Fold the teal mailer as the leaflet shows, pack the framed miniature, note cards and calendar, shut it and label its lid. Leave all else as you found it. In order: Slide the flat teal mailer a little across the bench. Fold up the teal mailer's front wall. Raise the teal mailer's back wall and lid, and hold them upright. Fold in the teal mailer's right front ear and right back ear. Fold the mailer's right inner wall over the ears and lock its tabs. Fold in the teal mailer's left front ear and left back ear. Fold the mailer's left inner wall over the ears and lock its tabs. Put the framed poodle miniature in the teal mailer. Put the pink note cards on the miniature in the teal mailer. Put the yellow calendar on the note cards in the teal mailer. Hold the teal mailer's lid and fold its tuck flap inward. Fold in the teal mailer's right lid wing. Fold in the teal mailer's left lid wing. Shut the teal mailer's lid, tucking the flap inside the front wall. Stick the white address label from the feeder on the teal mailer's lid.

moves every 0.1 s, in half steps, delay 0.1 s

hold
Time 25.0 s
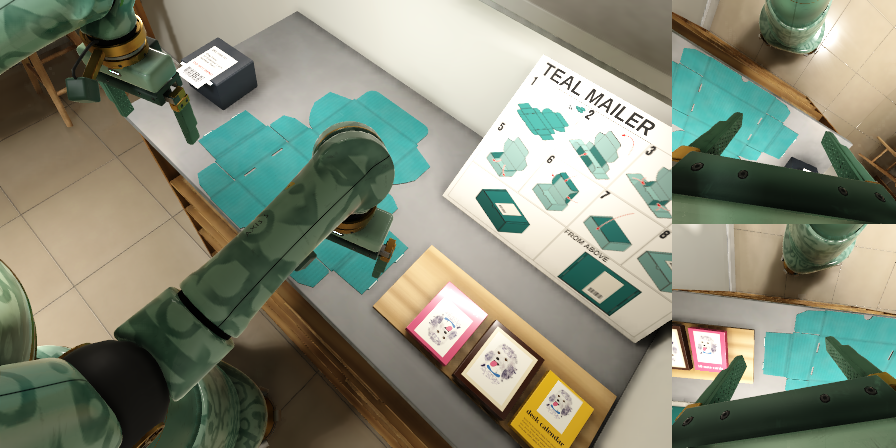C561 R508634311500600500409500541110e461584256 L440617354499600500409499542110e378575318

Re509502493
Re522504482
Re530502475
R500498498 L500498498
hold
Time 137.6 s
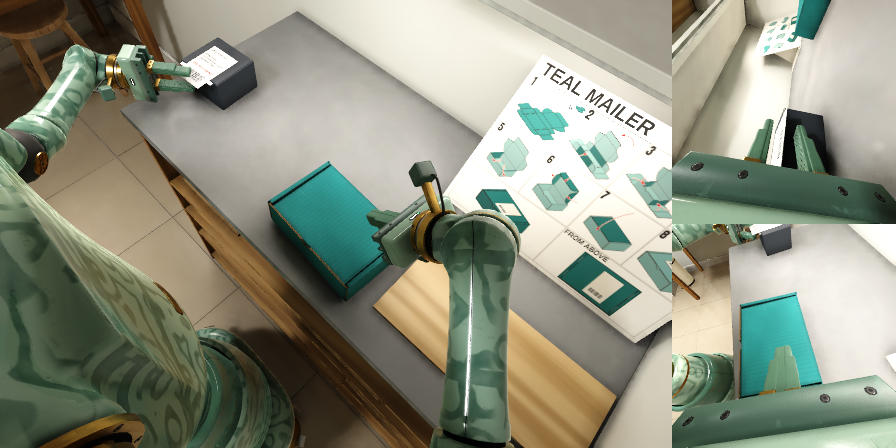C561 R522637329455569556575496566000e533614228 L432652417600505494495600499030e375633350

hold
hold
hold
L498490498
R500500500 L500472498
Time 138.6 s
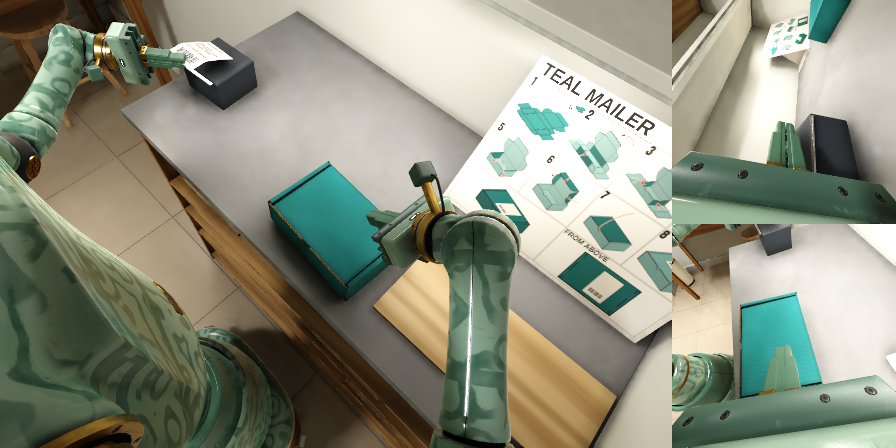C561 R522637329455569556575496566000e533614228 L432639417600506495494600499000e372633348

hold
hold
Le488496503
L500498500e474492504
L509500487e473496494
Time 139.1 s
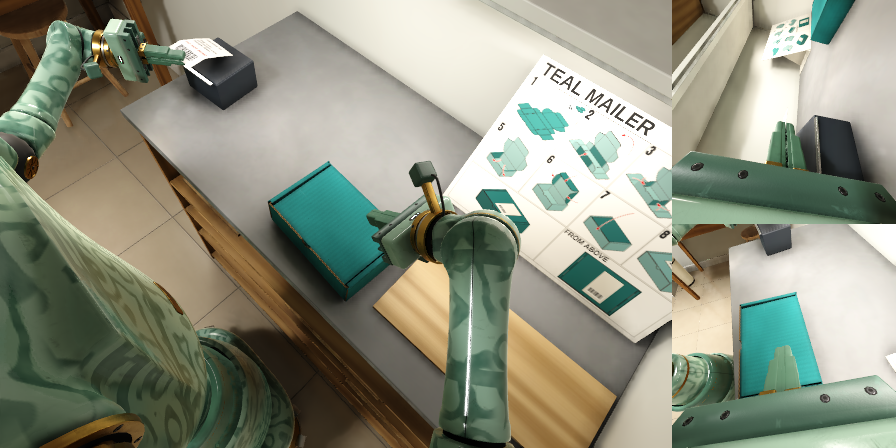C561 R522637329455569556575496566000e533614228 L432638417600505495495600499000e371632348

L536504449502502500500
L563504414502504500500
L573504401502506502500
L573506399e529526423
L573506401500504500500e537524420
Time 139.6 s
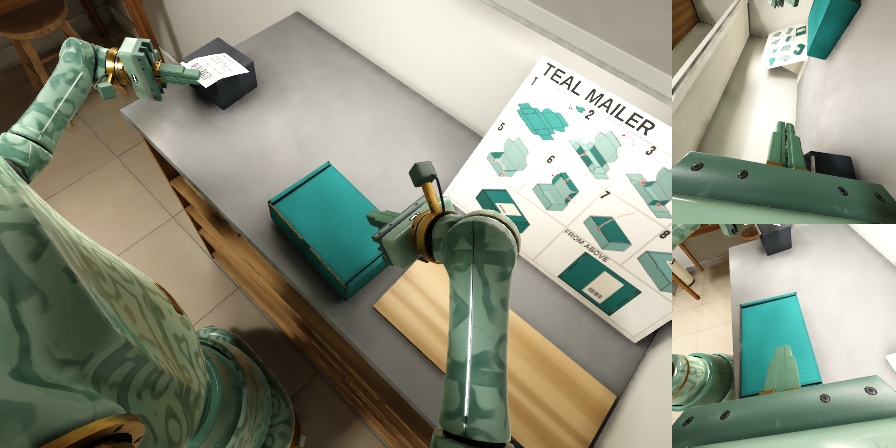C561 R522637329455569556575496566000e533615228 L443639402600506492494600501000e370636337

L573506401500506500500e539518424
L573506401500506502500e538512426
L573504401502506502500e540506426
L574506403e544502426
L576504405500504500500e527498437
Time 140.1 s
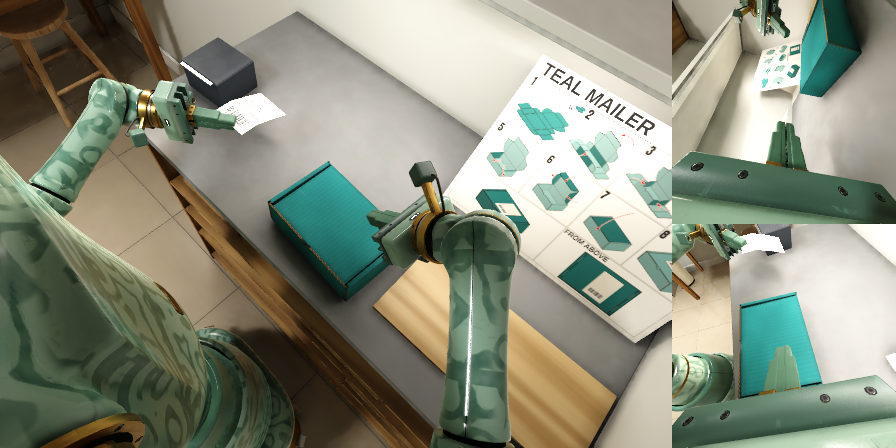C561 R522637329455569556575496566000e533615228 L463640375599508488493600502000e380641315

L576504403500504502500e494494458
L574504403500506502500e476494476
L574506403e482494483
R502500500 L576506403500504500500e491498491
R510502499496502496500 L576506403500504502500e501500494
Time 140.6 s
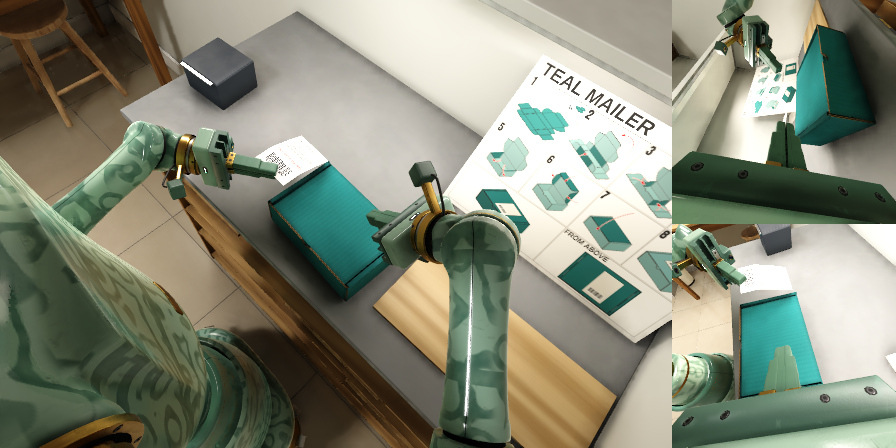C561 R521637329455569556575496566000e533614228 L484641349599508485492600503000e381639304

R516506501489502493500 L574508405500504502500e506502501
R518508502487500493500 L572508407500504502500e509502515
R511512509489500493500 L561514418500504502500e515502513
R491522529493500495500 L534532455
R475534540 L509542487
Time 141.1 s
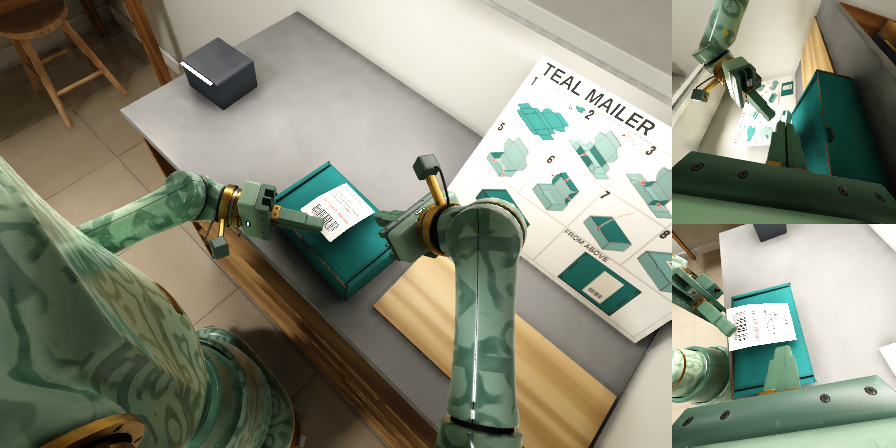C561 R525640331459576550576498565000e535613234 L505643322598509482492600504000e385640304

R477546532 L496530502
R485552517
R494542505 L500502498
R498526500
R500512500
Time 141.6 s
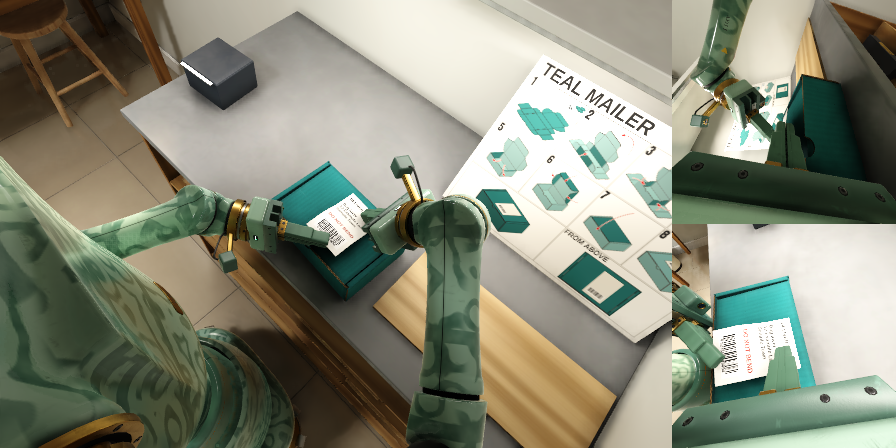C561 R521651337459577550575498566000e531617238 L505649322598510481491600504000e384640305

hold
hold
L500500500500502500514
hold
hold
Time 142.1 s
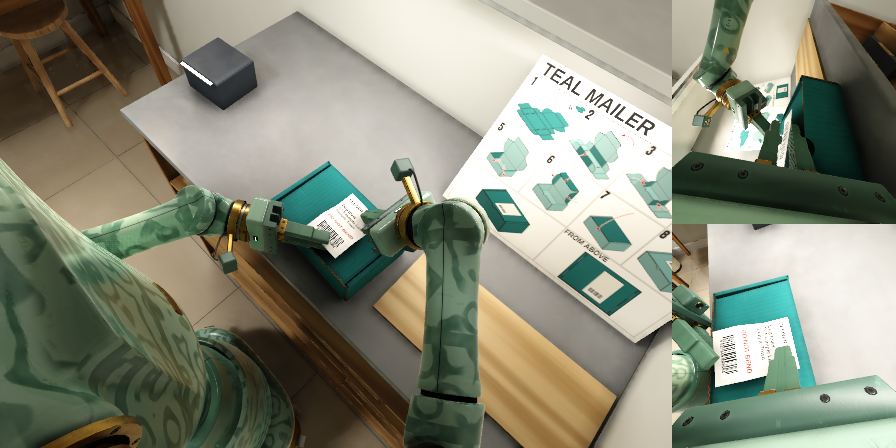C561 R521651337459576551576497565000e530617238 L505649321598510481491600504014e384640305

hold
R498510498 L494500497
R498502498 L474500478
R493494495 L457500466
R487490487 L448496477
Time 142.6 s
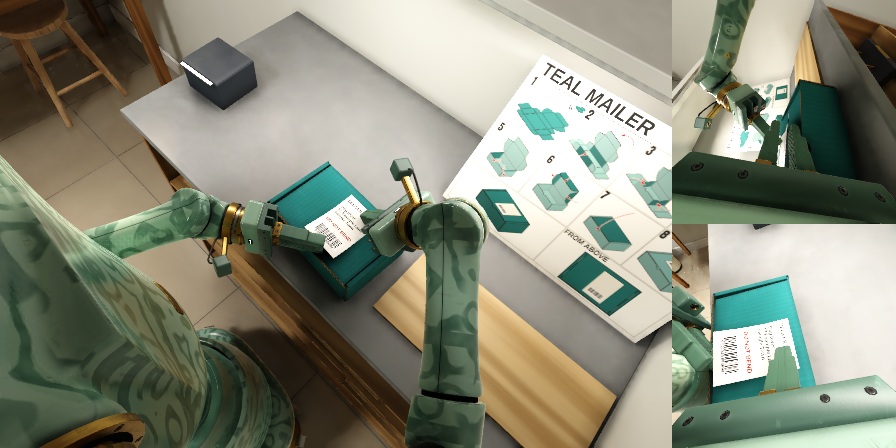C561 R520651337459576550575498566000e530617238 L502649319598510481491599504014e382639304

R476490478 L450492498
R467500473 L454486528e461494514
R467508473500500500510 L458482550
R480514484500500500509 L457478562
R493516495500500500522 L456478568
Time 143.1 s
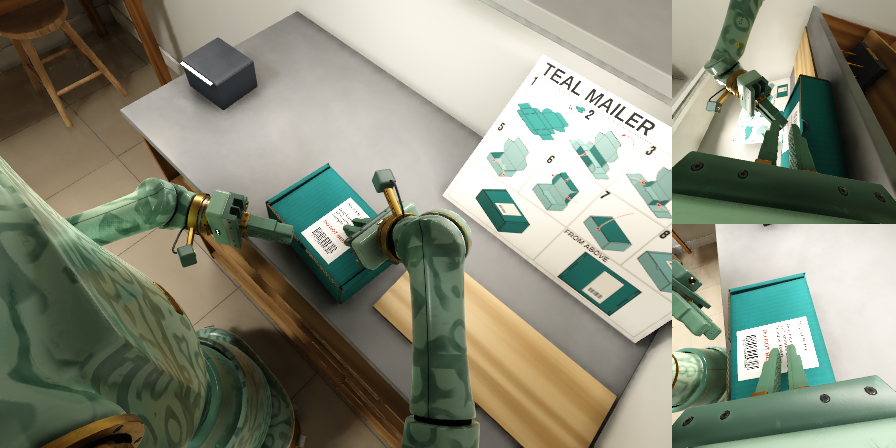C561 R514651331460577550576497565009e530618232 L489646325598510481491599504015e370637305

R500512500 L456480570
R502512500498500500536 L458482572502500498500e468492551
L460482574e472490547
R502512502498500500524 L462482574e472486549
L460482574e472484549
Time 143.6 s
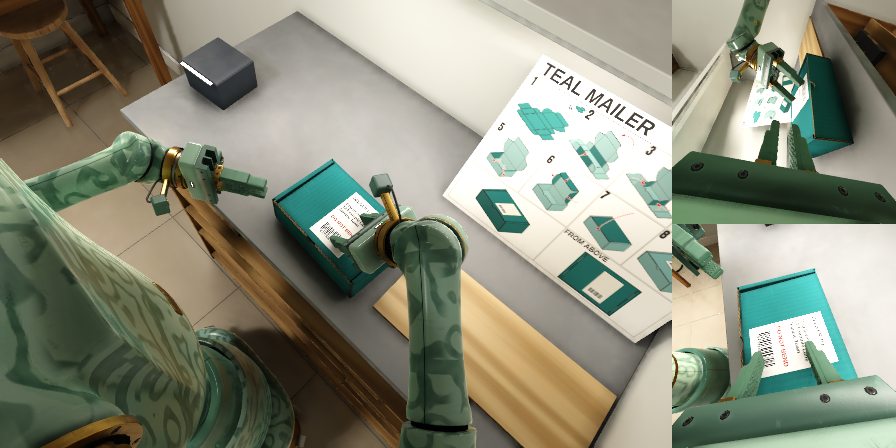C561 R513651330459576551576497565071e529619231 L477641344598509481491600505015e360635320

R498506504 L466486565500500500526e477486540
R491496509 L481492538
R480486520e496504524 L495496510
R472488529e491508535
R471500531500500500495
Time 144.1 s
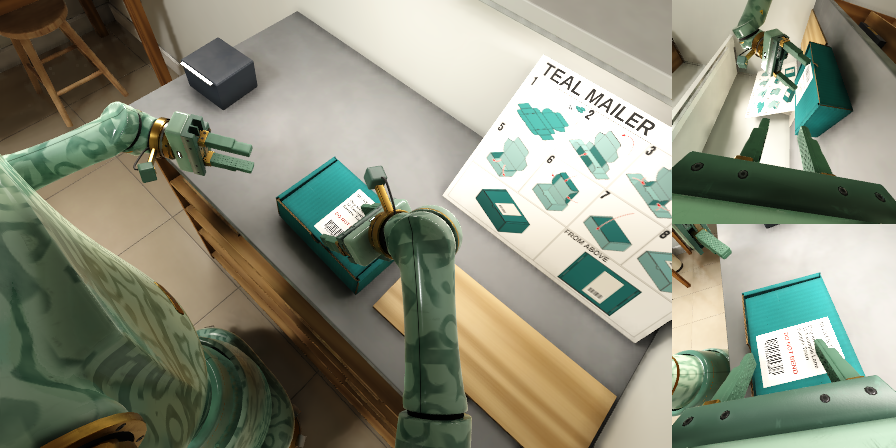C561 R511650333460576550576497565082e529620233 L471638355598510481491600505041e355632329

R483514518
R496518504
hold
R500510498498500500475
hold
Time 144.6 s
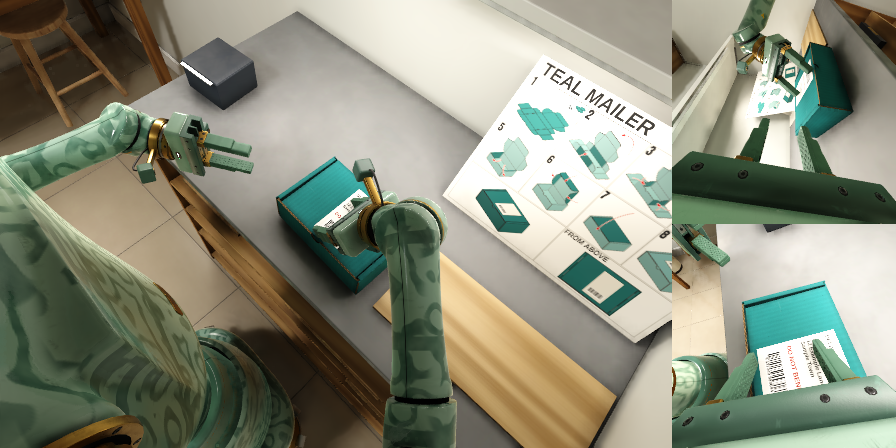C561 R508651337460576551576496565052e527621237 L471638355598509481491600505041e355632328

hold
hold
R498510498498500500475
hold
hold
hold
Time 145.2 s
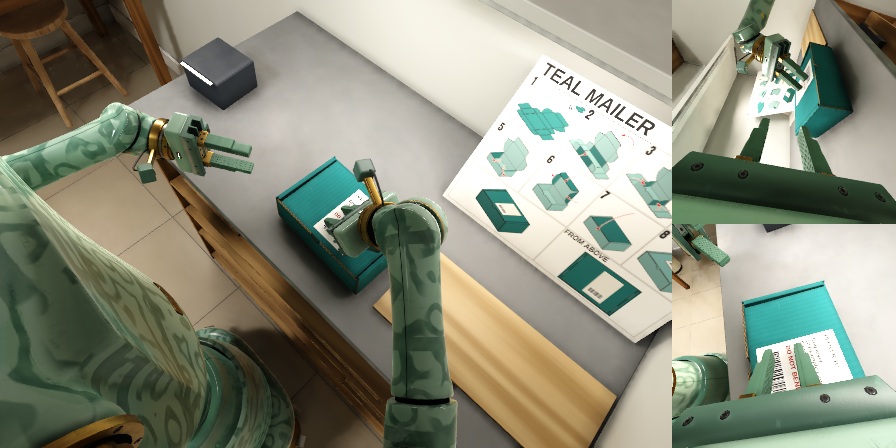C561 R508651337460576551576496565028e527621237 L471638355598509481491600505041e355632328

R498510500496500500478
hold
hold
hold
R498502498498500500495
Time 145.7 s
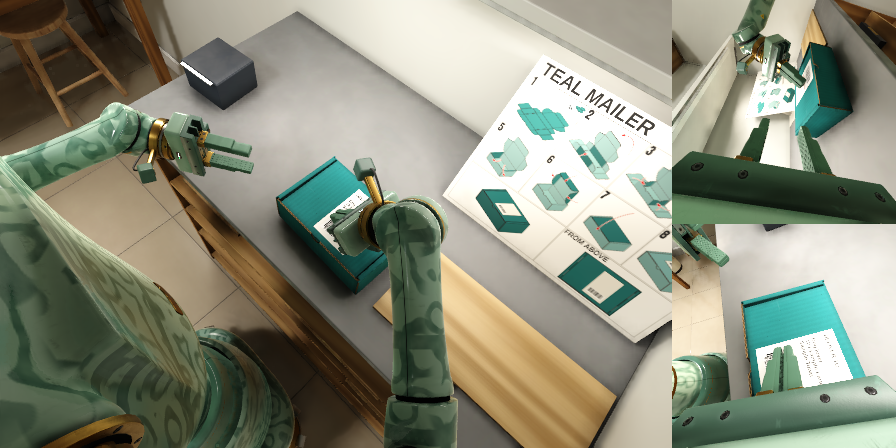C561 R508651337460576550576497565002e527621237 L471638355598509481491600505041e355632328

R501474494
R511442483502496502522
R529428461509490507500
R543430442513484515533
R550432431516480517500e525468438
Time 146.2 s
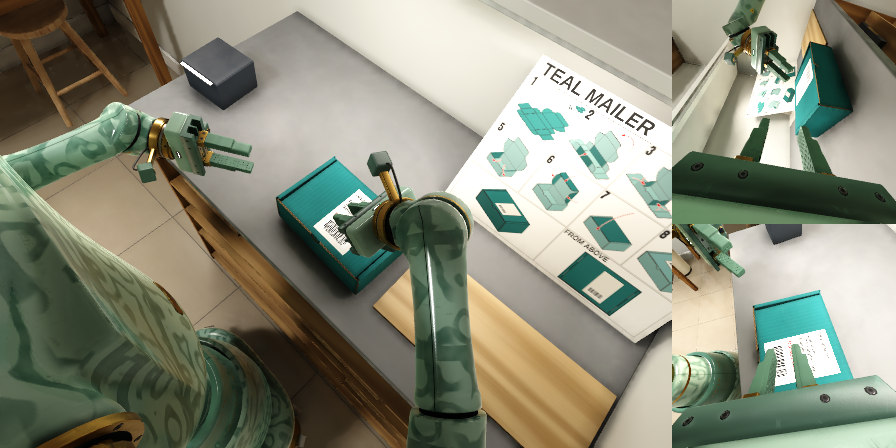C561 R512640331455573551573497568036e532617234 L471638355598509481491600505041e355632328

R545440438515482515500
R525466466509490509500
R507490489
hold
hold
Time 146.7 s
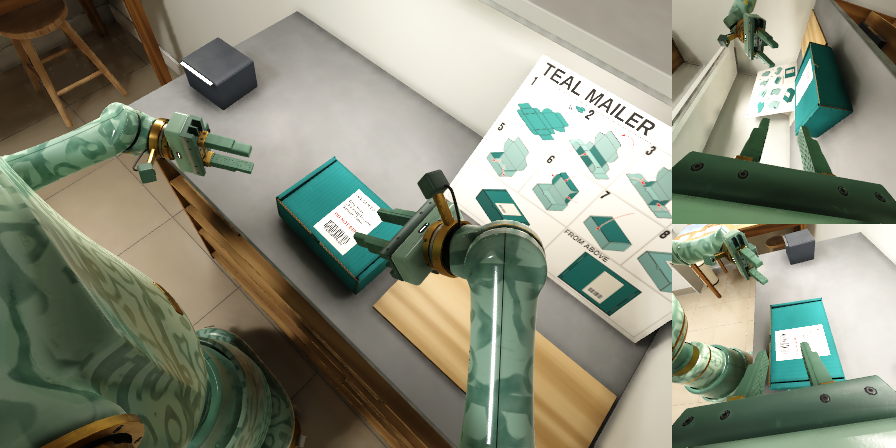C561 R519630321444564552566497575045e536611223 L471638355598509481491600505041e355632328

hold
hold
hold
hold
hold
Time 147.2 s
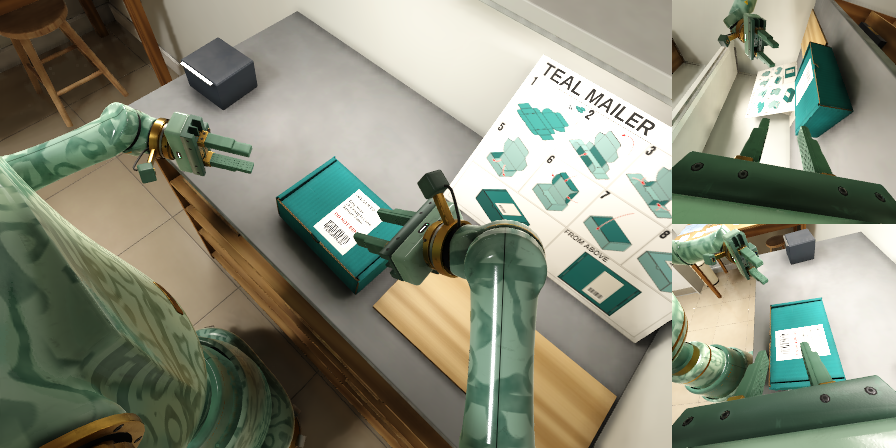C561 R519630321444564552566497575045e536611223 L471638355598509481491600505041e355632328

hold
hold
hold
hold
hold
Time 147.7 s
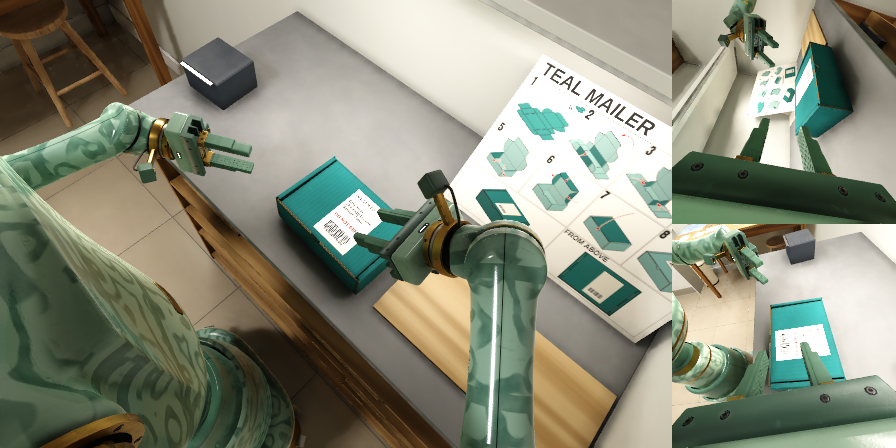C561 R519630321444564552566497575045e536611223 L471638355598509481491600505041e355632328

done
